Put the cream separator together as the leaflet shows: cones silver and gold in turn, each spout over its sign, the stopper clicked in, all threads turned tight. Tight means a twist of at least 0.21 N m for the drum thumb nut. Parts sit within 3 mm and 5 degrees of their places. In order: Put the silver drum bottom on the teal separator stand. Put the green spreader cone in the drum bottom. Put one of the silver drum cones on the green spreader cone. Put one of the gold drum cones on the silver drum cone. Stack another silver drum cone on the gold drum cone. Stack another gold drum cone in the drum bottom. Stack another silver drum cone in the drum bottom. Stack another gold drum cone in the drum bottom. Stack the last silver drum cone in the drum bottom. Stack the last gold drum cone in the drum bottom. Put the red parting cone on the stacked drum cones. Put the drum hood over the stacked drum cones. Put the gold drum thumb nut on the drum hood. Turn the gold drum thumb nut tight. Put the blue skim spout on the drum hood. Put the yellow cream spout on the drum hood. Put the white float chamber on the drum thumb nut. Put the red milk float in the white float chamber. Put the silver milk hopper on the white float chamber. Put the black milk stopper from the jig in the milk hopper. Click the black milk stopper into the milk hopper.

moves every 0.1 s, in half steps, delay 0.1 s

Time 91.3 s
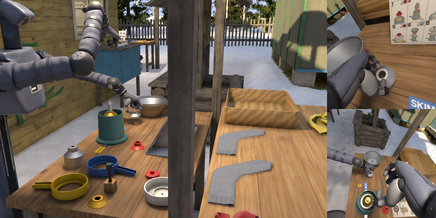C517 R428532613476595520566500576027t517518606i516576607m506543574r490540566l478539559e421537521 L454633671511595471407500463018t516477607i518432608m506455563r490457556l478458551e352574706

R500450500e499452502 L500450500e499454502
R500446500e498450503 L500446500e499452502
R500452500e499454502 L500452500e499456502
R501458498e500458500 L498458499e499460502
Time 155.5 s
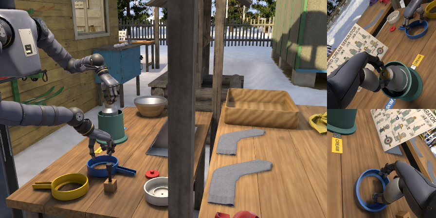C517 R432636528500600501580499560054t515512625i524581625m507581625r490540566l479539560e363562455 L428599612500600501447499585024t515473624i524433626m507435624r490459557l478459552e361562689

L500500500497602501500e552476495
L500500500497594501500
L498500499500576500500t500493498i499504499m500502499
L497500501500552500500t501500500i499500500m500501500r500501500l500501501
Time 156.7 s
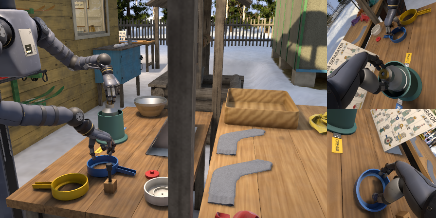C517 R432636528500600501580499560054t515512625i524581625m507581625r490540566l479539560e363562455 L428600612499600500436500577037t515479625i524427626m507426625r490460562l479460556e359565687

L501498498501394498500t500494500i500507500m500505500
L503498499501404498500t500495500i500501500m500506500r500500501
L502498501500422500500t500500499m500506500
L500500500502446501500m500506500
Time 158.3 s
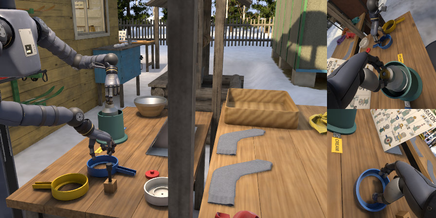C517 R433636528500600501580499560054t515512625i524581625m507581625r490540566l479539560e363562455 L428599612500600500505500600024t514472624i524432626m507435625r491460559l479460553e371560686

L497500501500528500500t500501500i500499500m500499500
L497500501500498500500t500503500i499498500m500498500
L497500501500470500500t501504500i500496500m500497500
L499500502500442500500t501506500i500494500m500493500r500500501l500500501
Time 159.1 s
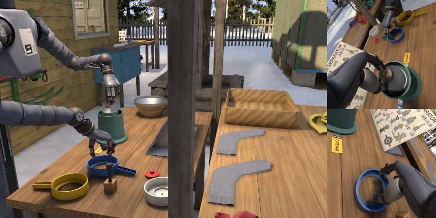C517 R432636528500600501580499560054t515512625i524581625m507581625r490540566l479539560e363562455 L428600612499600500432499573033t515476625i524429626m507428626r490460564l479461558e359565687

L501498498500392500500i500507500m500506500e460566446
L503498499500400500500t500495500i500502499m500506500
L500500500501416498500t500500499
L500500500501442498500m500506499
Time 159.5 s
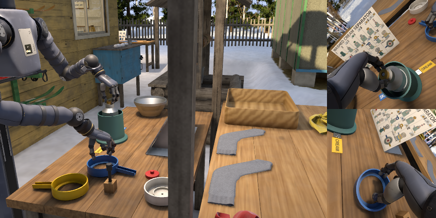C517 R432636528500600501580499560054t515512625i524581625m507581625r490540566l479539560e363562455 L428599612500600499402500519027t514474625i524431626m507433626r490460566l478461560e353578674

L500500500503470499500t501495499i499504499m500501499
L500500500502498501500t502489498i499506499m500503498r500500499l501500498
L500500500502526501500t502487498r500500497l501500497
L502500501500556500500t502489498
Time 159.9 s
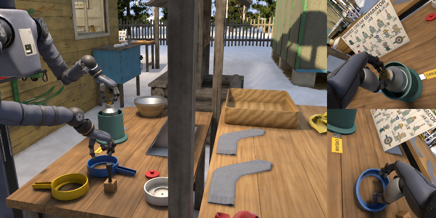C517 R432636528500600501580499560054t515512625i524581625m507581625r490540566l479539560e363562455 L428599612500600500402500520025t515473624i524432625m507434625r490460564l479461558e353579672

L500500500500580500500i499506499m500504499r500500497l501500497
L499500502500598500500t500489498i499507499r500500497
L500502500500608500500t500488497i499508498m499505498l501500498
L502502501497612501500t500486496i499509498r500499497l500500498e548448533
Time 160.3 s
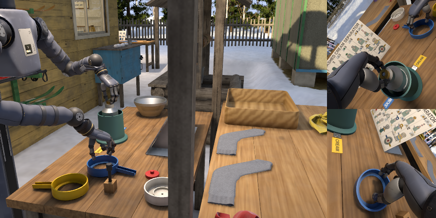C517 R432636528500600501580499560054t515512625i524581625m507581625r490540566l479539560e363562455 L428599612500600501441499581025t515473625i524432626m506434625r490460561l479461555e358566686

L500500500497608501500l500500498
L500500500497598501500r500499497l500500498
L500500500500584500500t500491498i499506499m500503499r500500499
L500500500500558500500t500498500i500501500m500501500r500500501l500500501
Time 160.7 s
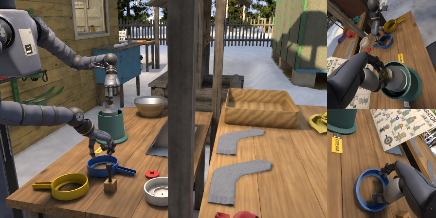C517 R432636528500600501580499560054t515512625i524581625m507581625r490540566l479539560e363562455 L428599612500600500499500600024t515472624i524432626m506434625r490459558l479461553e370561685

L500500500500532500500t500501500i500499500m500499500
L497500501500502500500t500502500i500498500m500498500
L497500501500474500500t500503500i500497500m500496500
L499500502500444500500t500506500i500495500m500495500r500500501l501500501
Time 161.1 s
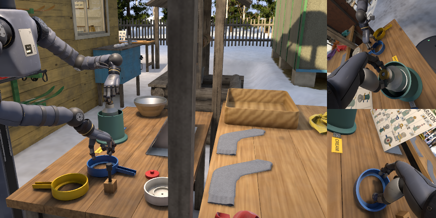C517 R432636528500600501580499560054t515512625i524581625m507581625r490540566l479539560e363562455 L428599612500600500503500600029t515475625i524429626m506431625r490459560l478461554e371561685

L499500502500422500500i500496500m500494500r500500502l501500502
L499500502500406500500i500498500e443514516
L498500499500396500500t500493500i500507500m501505500r500500505l500500504
L499498497500392500500t500493500m501505500
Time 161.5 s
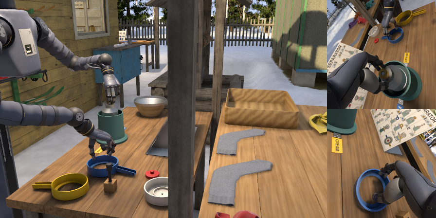C517 R432636528500600501580499560054t515512625i524581625m507581625r490540566l479539560e363562455 L428600612499600500441500581036t515479625i524427626m506427625r490460562l479461557e360564688

L501498498500392500500i500507500m500505500e462562452
L501500498501400498500t500495500i500502499m500505500
L501500498501414498500t500499500m500505500
L502498501500438500500i499503499m500500499
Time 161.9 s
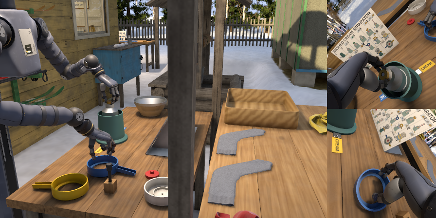C517 R432636528500600501580499560054t515512625i524581625m507581625r490540566l479539560e363562455 L428599612500600499402500521027t514474625i524432626m506433626r490460566l479461559e354577676

L500500500502462501500t501493498i499506499m500501499
L500500500502482501500t502487497i499507499m500503498r500500497l500500497
Lt502490497i500505499m500503499l501500497
Lr500500497
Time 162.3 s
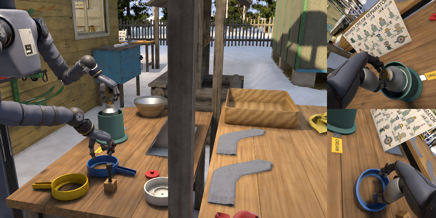C517 R432636528500600501580499560054t515512625i524581625m507581625r490540566l479539560e363562455 L428599612500600499400500503025t514473625i524433626m506433625r490460563l479461557e354580671

Lt502490498i499506499m500504499r500500497l501499498
L500500500500504500500l501500498
L500500500500514500500t502490498r500500497l500500498
L500500500500528500500r500500497l500500498
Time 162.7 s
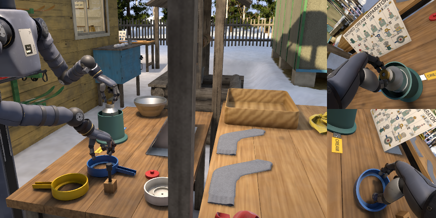C517 R432636528500600501580499560054t515512625i524581625m507581625r490540566l479539560e363562455 L428599612500600499400500508025t514473625i524433626m506434625r490460560l479460555e354579672

L500502500500552500500
L500502500500576500500m500502499r500499498l500499498
L499502502500596500500
L499502502500608500500t501487497i499507498m500503499r500499498l500499498
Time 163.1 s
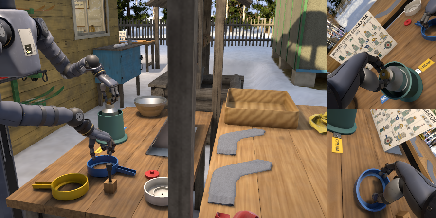C517 R432636528500600501580499560054t515512625i524581625m507581625r490540566l479539560e363562455 L428599612500600500418500557025t515473625i524433626m506434625r490459558l479459552e356569684

L499502502499610502500t501486497i499508498m500504499
L501500503499606502500t501486496r499499499l500499499e553466507
L500500500499598502500i499509498
L498500499499586502500t500490498i499507499
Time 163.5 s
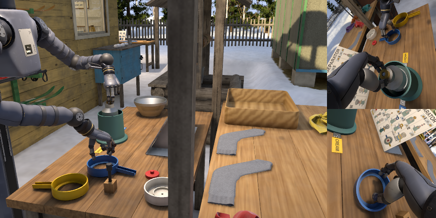C517 R432636528500600501580499560054t515512625i524581625m507581625r490540566l479539560e363562455 L428599612500600500489500599024t515473624i524433626m507434625r490458556l478458551e367560687

L498500499500562500500t500497500i500502500m500501500r501500500
L499500502500538500500t500501500i500499500m500499500l500501500
L499500502500508500500t500502500i500498500m500498500
L499502502500480500500t500503500i500497500m500497500
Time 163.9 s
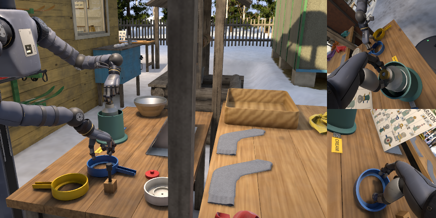C517 R432636528500600501580499560054t515512625i524581625m507581625r490540566l479539560e363562455 L428599612500600500509500600029t515475625i524431626m506432625r491458556l478459551e373560684

L499502502500450500500t500504500i500496500m500496500
L499500502500426500500t500506500i500495500m500493500r499500503l500500503
L498498499501408498500t500504500m500493500r499501504l501501503e443512519
L498500499500398500500t500494499i499507499m500503500r499502509l501502508e437540493
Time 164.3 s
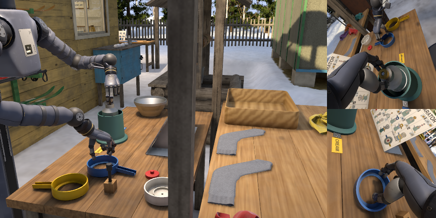C517 R432636528500600501580499560054t515512625i524581625m507581625r490540566l479539560e363562455 L428600612500600500453500588040t515480625i524426626m507424625r490459560l478460554e364561689

L499500497500392500500m500504500r500501507
L499500497500390500500i500508499m500505500e455566449
L503498499501398498500t500496500i500500499m500505500
L502498501501410498500t501502500i500499500
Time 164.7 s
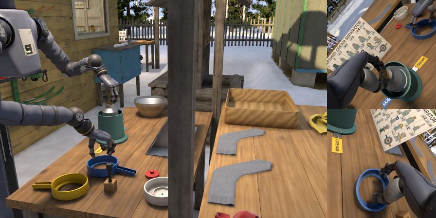C517 R432636528500600501580499560054t515512625i524581625m507581625r490540566l479539560e363562455 L428600612500600499405500531028t514474624i524431625m507432625r490460566l479461560e354574679

L500498500500434500500m500505500
L498500499502460501500t501501500m500505500
L500502500502490501500m500505500
L500502500502518501500t500496499i499502499m500501499
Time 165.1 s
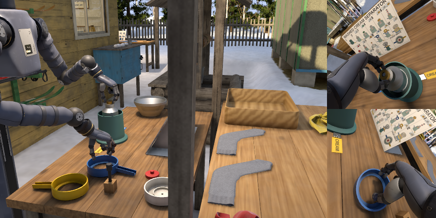C517 R432636528500600501580499560054t515512625i524581625m507581625r490540566l479539560e363562455 L428599612500600499400500507028t515476624i524431626m507435626r490460566l479461560e353580671

L499502502502548501500t501493499i499503499m500501499r500500498l500499498
L500502500500572500500r500500497l501500497
L500500500498592499500t500494499i500503500m500502499l501500497
L498500499500606500500t499493499i500504500m500503499r500500497l501500497
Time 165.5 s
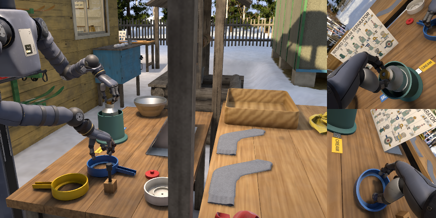C517 R432636528500600501580499560054t515512625i524581625m507581625r490540566l479539560e363562455 L428600612500600501421500562026t516474624i524431625m506435625r490460563l479461557e355571683

L500500500499610502500t499492498i500505499r500500497
L500500500497608501500t499490498i499506499m500505499l500500498e551462513
L500500500497600501500t500489497i499507498m500505498r500500497l500500498
L498500499497590501500t500490498i499506499
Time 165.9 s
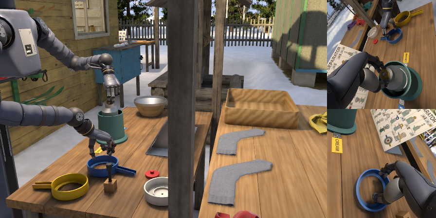C517 R432636528500600501580499560054t515512625i524581625m507581625r490540566l479539560e363562455 L428600612500600500486500599025t515473624i524432625m506435625r490460560l479461554e366562687

L499500502500568500500t500496499i500502499m500502499r500500499l501500500
L500500500500542500500t500501500i500499500m500499500r500500502l500500501
L499500502500512500500t500502500i500498500m500498500r500500502
L499500502500486500500t500503500i500497500m500497500l500500501
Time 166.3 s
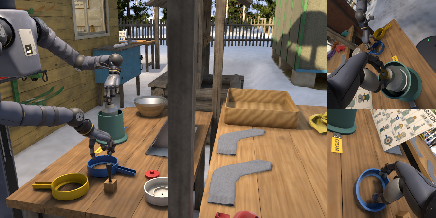C517 R432636528500600501580499560054t515512625i524581625m507581625r490540566l479539560e363562455 L428600612500600500511500599028t515475624i524431625m506434625r490460561l479461554e373561684

L499500502500456500500t500504500i500496500m500496500
L500500500500430500500t500504500i500496500m500493500r500500502l500500502
L499500502500410500500t500503500i500498500m500493500l500500503
L498498499500400500500t500498500i500502500m500500501r500500505l500500504e444518510
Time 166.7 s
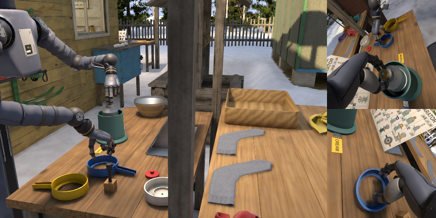C517 R432636528500600501580499560054t515512625i524581625m507581625r490540566l479539560e363562455 L428600612500600500464500593037t515479624i524426625m506427625r490460562l479461556e364561688

L498498499500394500500t500495500i500505500m500504500
L499500497500390500500i500505500m500505500e457556463
L501500498501396498500t500496500i500505500m500506500
L503498499501406498500t500497500i500499500m500505500
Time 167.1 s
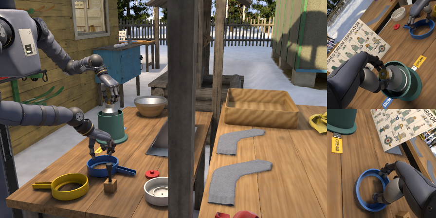C517 R432636528500600501580499560054t515512625i524581625m507581625r490540566l479539560e363562455 L428600612499600499409500542028t515474624i524431626m506431625r490460566l479461559e355572682

L502498501501428498500t500501500i500499500m500505500
L500500500500454500500t500499500i500502500m500501500
L498502499502486501500t501494499i499505499m500502499r500500499
L498502499502512501500t501489498i499507499m500504498r500500497l501500497
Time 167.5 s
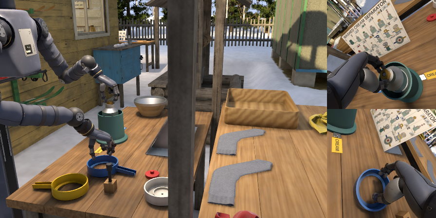C517 R432636528500600501580499560054t515512625i524581625m507581625r490540566l479539560e363562455 L428600612500600499400500509026t515474624i524432625m506435625r490460566l479461559e354579673

L500502500502542501500
L500500500500568500500t501491498r500500497
L500500500500588500500t501491498i499506499r500500497l500500498
L500502500500604500500t501489497i499507498l500500498
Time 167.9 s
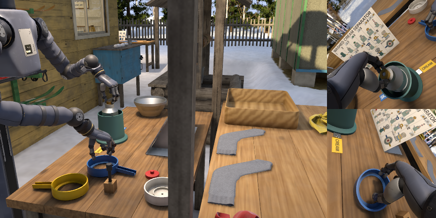C517 R432636528500600501580499560054t515512625i524581625m507581625r490540566l479539560e363562455 L428600612500600500419500559025t515473624i524432626m506435625r491460562l479461556e356570684

L500502500500610500500t501488497i499508498m500504499r500500497l500499498
L500500500497608501500t500488497m500505499r499500497l501499498e547458516
L500500500497602501500i499509498l500499498
L498500499499592502500t500489497i499508498r500500498
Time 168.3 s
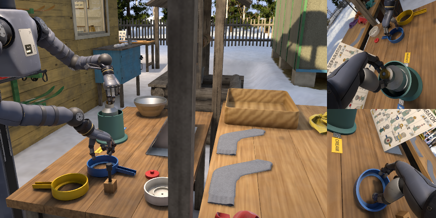C517 R432636528500600501580499560054t515512625i524581625m507581625r490540566l479539560e363562455 L428600612500600500475500597024t515473624i524432626m506436625r490460559l479460553e366560688

L497500501500572500500t500495499i500504499m500502499r500500499
L497500501500548500500t501500500i500499500m500500499r500500501l500500501
L497500501500520500500t501502500i500498500m500498500
L499500502500492500500t500503500i500497500m500497500
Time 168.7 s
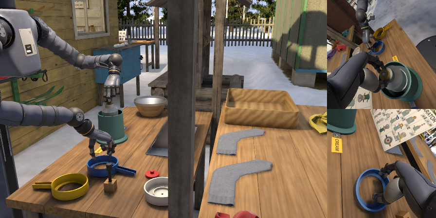C517 R432636528500600501580499560054t515512625i524581625m507581625r490540566l479539560e363562455 L428600612500600500511500599028t515475624i524430626m506434625r490460559l478460554e373559685

L499500502500460500500t500504500i500496500m500496500
L499500502500434500500t500505500i500496500m500493500r500500502l500500502
L497500501500414500500i500498500m500493500
L498498499500402500500r500500502l500500503e437532503
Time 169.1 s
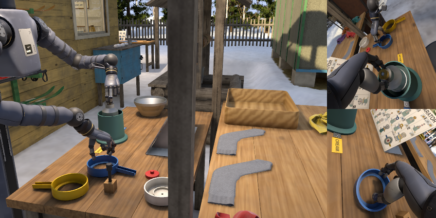C517 R432636528500600501580499560054t515512625i524581625m507581625r490540566l479539560e363562455 L428600612499600500468500595038t515479624i524426626m506427625r490460561l478460555e365560689

L499498497500394500500t500494500i500506500m500504500r500500505l501501505e437556479
L501500498500390500500t500494500m500504500l501501504
L501500498501394498500i500506500m500504500
L500498500501404498500t500496500i500506500m500504500
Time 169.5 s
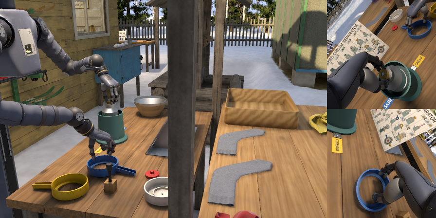C517 R432636528500600501580499560054t515512625i524581625m507581625r490540566l479539560e363562455 L428600612500600499411500545029t515475624i524431626m506430625r490460566l479461560e355572681

L502498501501424498500t500496500i500501500m500504500
L502500501500448500500t500501500m500505500
L500500500502472501500m500505500
L500500500502490501500t501495499i499505499m500501500
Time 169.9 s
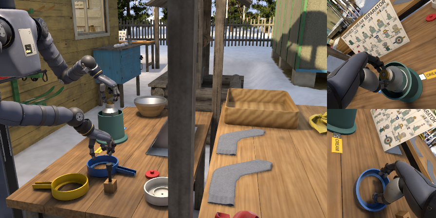C517 R432636528500600501580499560054t515512625i524581625m507581625r490540566l479539560e363562455 L428600612500600499400500505028t514476625i524432626m506434625r490460566l479461560e353580671

Lt502489498i499508499m500501499r500499498l500500498
Lt502484496i499509498m500503498r500500497
Lt502487497i499507498l501500497
L500500500500506500500t502490498m500502499r500500497
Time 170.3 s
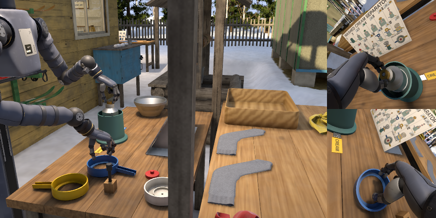C517 R432636528500600501580499560054t515512625i524581625m507581625r490540566l479539560e363562455 L428600612500600499400500504024t514473624i524433626m506434625r490460563l479461558e353580671

L500500500500516500500r500500497l501499497
L500500500500538500500r500500497
L500500500500564500500r500500497l500500498
L500500500500586500500r500499497l500500498
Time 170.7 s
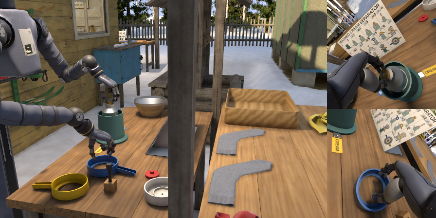C517 R432636528500600501580499560054t515512625i524581625m507581625r490540566l479539560e363562455 L428600612500600500408500539025t515473624i524433626m506435625r490460559l479460554e354575678

L500500500500600500500
L499500502500608500500t501488497i499508498m500502499r500499498l500499498e538442548
L499500502497608501500t501487497i499509498m500503499l500499498
L500500500497604501500r499499499
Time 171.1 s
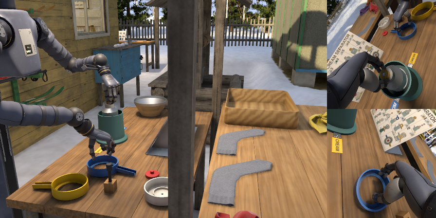C517 R432636528500600501580499560054t515512625i524581625m507581625r490540566l479539560e363562455 L428600612500600500462500593024t515473624i524433626m506434624r491459557l479459552e362563688

L500500500499596502500r499499499l500499499
L498500499499578502500t500493499i499505499m500502500r500499500
L498500499500552500500t500499500i500501500m500501500r501501500l500500501
L497500501500524500500t500502500i500499500m500499500
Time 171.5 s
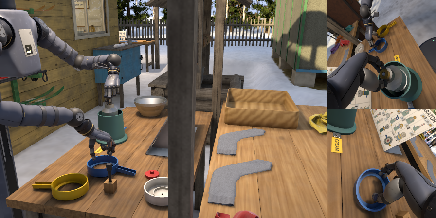C517 R433636528500600501580499560054t515512625i524581625m507581625r490540566l479539560e363562455 L428600612500600500509500600025t515473625i524432626m506434625r490458557l478458551e373560685

L497500501500496500500t500503500i500497500m500497500
L499500502500468500500t500504500i500496500m500496500
L499500502500440500500t500505500i500494500m500494500r500500502l500501501
L499500502500418500500i500496500m500493500l501502503
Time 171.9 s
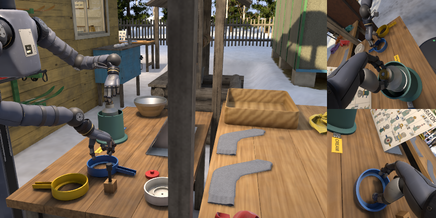C517 R432636528500600501580499560054t515512625i524581625m507581625r490540566l479539560e363562455 L428600612499600500480500598036t514478625i524426626m506428625r491459558l478459553e368560687

L498500499500404500500i499498499m500496500r499500505l500501502e442516514
L498498499500396500500t501493500i499508499m500504500r499500508l501501506
L499498497500394500500t501493500i500507500m500504501e454546475
L501500498501396498500i500505500m500504500
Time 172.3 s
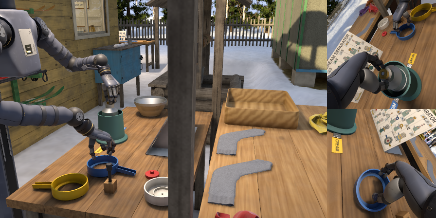C517 R432636528500600501580499560054t515512625i524581625m507581625r490540566l479539560e363562455 L428600612499600499418500557029t515474625i524431626m506429626r490460566l479461559e357566687

L503500499501404498500t500495500i500498500m500505500
L502498501501418498500t500500499m500506500
L500500500500442500500
L500500500502468501500t501497499i500502499m500500499
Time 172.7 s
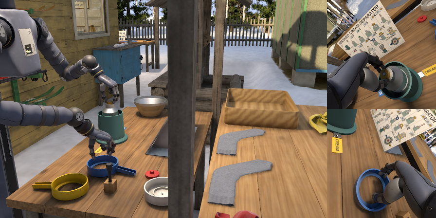C517 R432636528500600501580499560054t515512625i524581625m507581625r490540566l479539560e363562455 L428600612500600499400500508028t514474624i524429625m506434626r490459566l479461559e354577674

L500500500502498501500t501491498i500505499m500501498r500500499l500500499
L501500498502526501500t501488498i499506499m500503498r500500497l500500497
L500502500500556500500t501490498
L500500500500580500500r500500497
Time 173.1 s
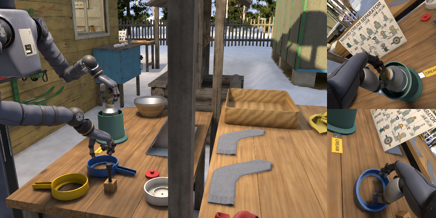C517 R432636528500600501580499560054t515512625i524581625m507581625r490540566l479539560e363562455 L428600612500600500406500535024t515471624i523431625m506434624r490460564l479461557e355574678

L500500500500596500500t501491498i500506499r500500497l501499498
L500502500500606500500t501490498m500504499l501499498
L500502500497608501500t501488497i499507499m500505499r500500497l501499498e544450528
L500500500497606501500r500500497l500500498
